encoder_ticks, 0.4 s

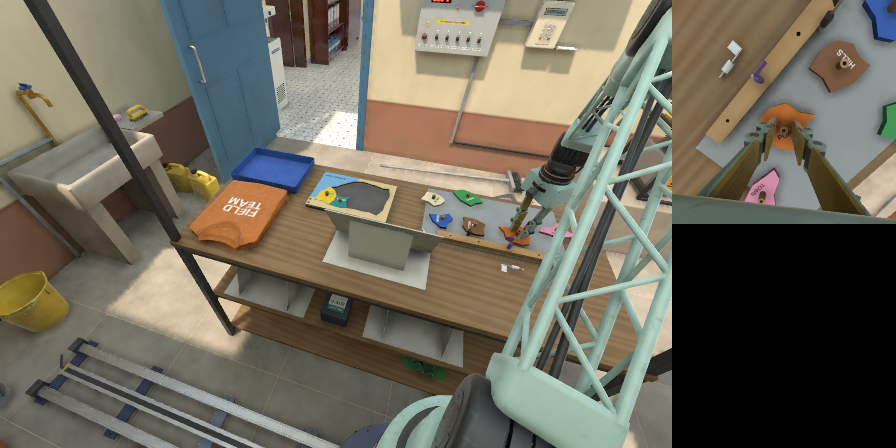R joints 52 56 89 0 35 40, 561 -689 45, 0 0 -100, 100 -3 0, 32. Torso joints 224. Base. Camera 58 186 826, 67 -21 -71, -30 -95 0
2644,2688,3062,2046,2441,2498,32,224,0,0,2048

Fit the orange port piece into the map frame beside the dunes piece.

2644,2688,3062,2046,2440,2498,0,224,0,0,2048
